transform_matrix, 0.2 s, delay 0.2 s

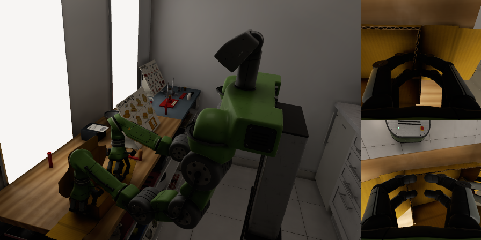R 516 -83 81, -17 26 -95, 6 97 25, 13, tips 18 -14 131, 18 14 131, -18 14 131, -18 -16 132. L 567 109 26, 2 0 -100, 1 100 0, 0, tips 18 -5 136, 18 -18 137, -18 -7 133, -18 7 134. Base. Camera -18 826 848, 26 -88 -40, -95 -32 8
right matrix: -0.983 0.057 -0.174 0.516 0.011 0.967 0.256 -0.083 0.183 0.250 -0.951 0.081; gripper: 0.013; thumb: 0.018 -0.014 0.131; index: 0.018 0.014 0.131; middle: -0.018 0.014 0.131; ring: -0.018 -0.016 0.132
left matrix: -1.000 0.014 0.019 0.567 0.014 1.000 -0.004 0.109 -0.019 -0.004 -1.000 0.026; gripper: 0.000; thumb: 0.018 -0.005 0.136; index: 0.018 -0.018 0.137; middle: -0.018 -0.007 0.133; ring: -0.018 0.007 0.134
base: 0.000 0.000 0.000

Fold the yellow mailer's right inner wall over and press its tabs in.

right matrix: -0.903 0.417 0.106 0.551 0.430 0.862 0.269 -0.131 0.020 0.288 -0.957 0.101; gripper: 0.012; ring: -0.018 -0.014 0.131
left matrix: -1.000 0.011 0.004 0.565 0.011 1.000 0.000 0.110 -0.004 0.000 -1.000 -0.008; thumb: 0.018 -0.022 0.123; index: 0.018 -0.002 0.133; middle: -0.018 0.003 0.130; ring: -0.018 -0.003 0.130
